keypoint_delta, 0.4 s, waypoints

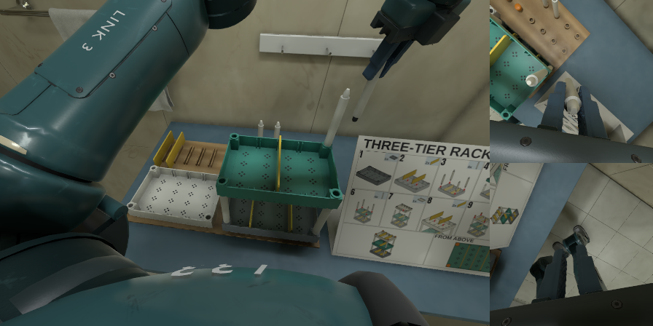R 390 299 51, 0 100 1, 58 1 -81, 14. L 239 171 390, -10 96 26, 92 0 38, 16. Base. Head 29 47. Camera 553, 0 73 68, 100 0 0

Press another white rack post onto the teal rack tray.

R500500500 L465480398485500494514500505 B500500500 E500500
